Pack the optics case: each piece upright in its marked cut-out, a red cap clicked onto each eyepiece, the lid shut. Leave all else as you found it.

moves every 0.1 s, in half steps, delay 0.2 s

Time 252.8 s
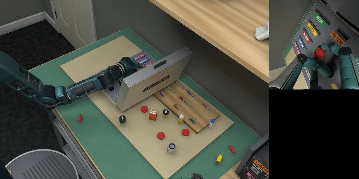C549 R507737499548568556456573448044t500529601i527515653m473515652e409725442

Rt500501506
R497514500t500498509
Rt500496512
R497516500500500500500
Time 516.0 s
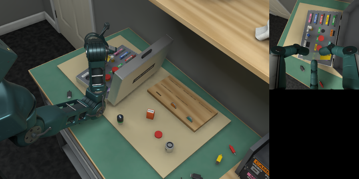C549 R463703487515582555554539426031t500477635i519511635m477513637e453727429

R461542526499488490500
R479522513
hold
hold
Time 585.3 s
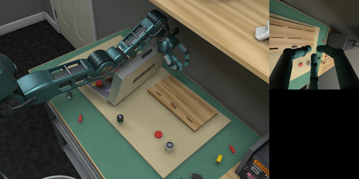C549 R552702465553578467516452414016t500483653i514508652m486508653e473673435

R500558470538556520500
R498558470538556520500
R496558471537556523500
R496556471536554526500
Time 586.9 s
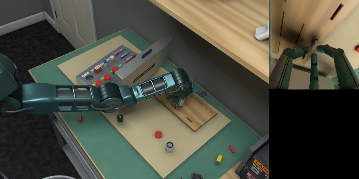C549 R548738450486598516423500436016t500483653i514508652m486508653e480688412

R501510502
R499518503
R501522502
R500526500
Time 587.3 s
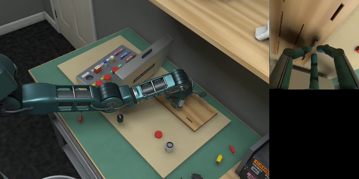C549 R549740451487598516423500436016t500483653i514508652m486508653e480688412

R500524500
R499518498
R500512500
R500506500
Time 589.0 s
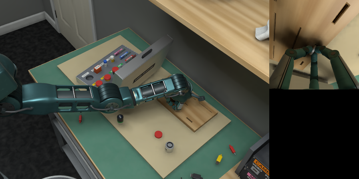C549 R549745450487598516423500436006t500487653i508505653m490506652e479689412

R500496500m508495495
R500492500m507496496
R500488500i490494493
R501480502499498498500
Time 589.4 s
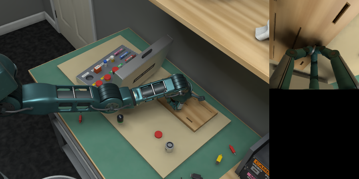C549 R549745450486598516423500436003t500487653i507504652m493504651e479689412

R501470502498494496500m508495495
R501462506492486492500
R503460512485472485500
R506456519478458479500
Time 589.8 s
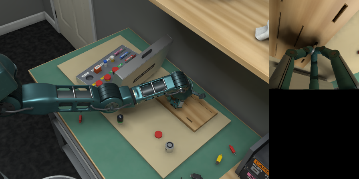C549 R549740451488598515425501434003t500487653i507504652m493504651e479688412

R509450525473450475500
R510444526473446473500
R508444527471442474500
R507442525469442474500
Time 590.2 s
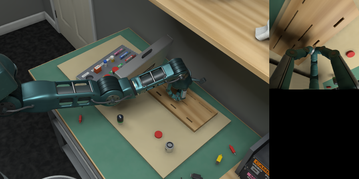C549 R551731454502600497448498414003t500487653i507504652m493504651e479682419

R505444526469442474500
R506444528469442474500
R506444528470440476500
R506444528468440477500
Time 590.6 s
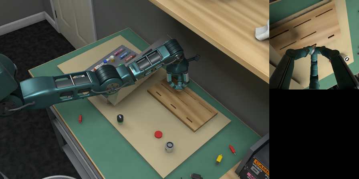C549 R553719459525595481485484402003t500487653i507504652m493504651e477676426

R505446526468442477500
R504448529466442478500
R504450529464442479500
R500450530465444481500
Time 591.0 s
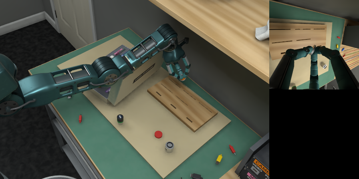C549 R555707465549584476521462410003t500487653i507504652m493504651e475673432

R500450530463444481500
R499452531461444482500
R496456535459444481500
R494458536459446481500
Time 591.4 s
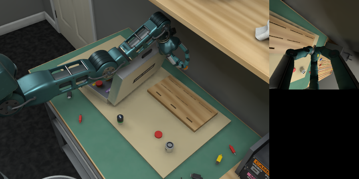C549 R556697471569569481546437437003t500487653i507504652m493504651e472669437

R490460537457446482500
R487462541456448485500
R484468542454448485500
R479472547452450486500
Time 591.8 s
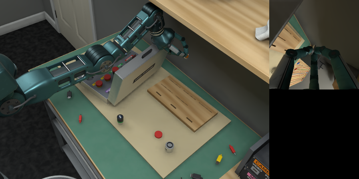C549 R555688479583555492553418479003t500487653i507504652m493504651e468668443

R474476549451450484500
R465478555450450487500
R460484557449452490500
R454488560450452491500
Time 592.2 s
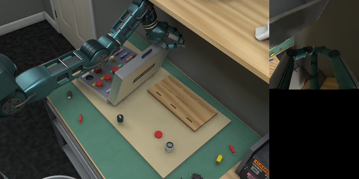C549 R550682489589546506543414526003t500487653i507504652m493504651e463668449

R450492560449452494500
R448498556449450499500
R447504552451450502500
R447516543451450509500
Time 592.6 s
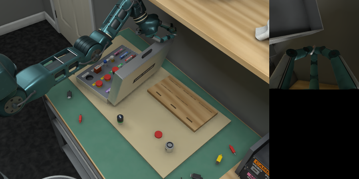C549 R541679501586546520523429566003t500487653i507504652m493504651e456667456

R447528534451450513500
R450542525453450517500
R454556514454452518500
R453568503453452523500
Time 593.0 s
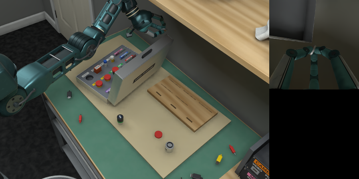C549 R529684510573561531498457590003t500487653i507504652m493504651e451668459

R454578494454452525500
R452584486455452527500
R451590478456452528500
R448594471455454531500
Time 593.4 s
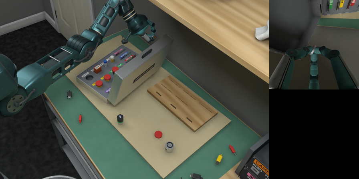C549 R519699510551581529470485594003t500487653i507504652m493504651e449675459

R445598465455454531500
R447594464458456529500
R450586465462458528500
R459572472469466525500
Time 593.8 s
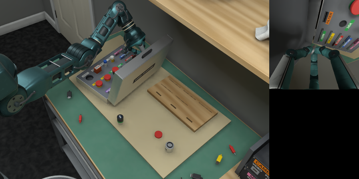C549 R508719503525596513442504581003t500487653i507504652m493504651e447685458

R473558479479478518500
R486538489491488509500
hold
R498504501
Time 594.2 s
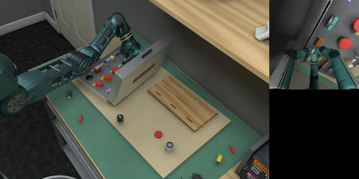C549 R500733498509600498425508566003t500487653i507504652m493504651e446691456

R500500500500500500500
R500500500
hold
R500500500
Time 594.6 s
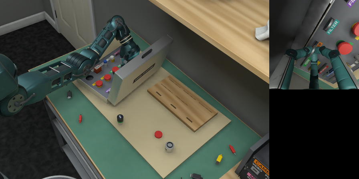C549 R499734498508600497424508565003t500487653i507504652m493504651e446691456

R498504501499500498500
R498508501497500499500
R498510501497500499500
R498510501
R500512500
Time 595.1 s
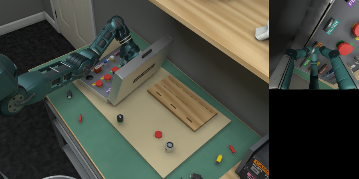C549 R499735498509600496424509565003t500487653i507504652m493504651e445691457

R500510500
R500508500
R500506500
hold
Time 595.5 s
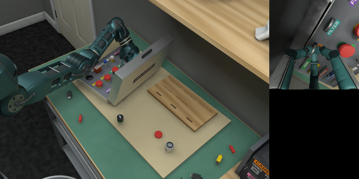C549 R499737498509600496424509565003t500487653i507504652m493504651e445692457

hold
hold
R500506500
R500512500
R499512498
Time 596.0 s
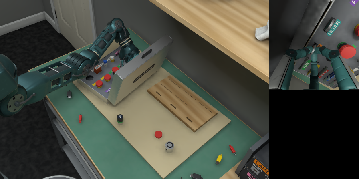C549 R499738498509600496424509565002t500487653i507504652m493504651e445692456

hold
R500500500
hold
Rt500508496i492496495m506496496
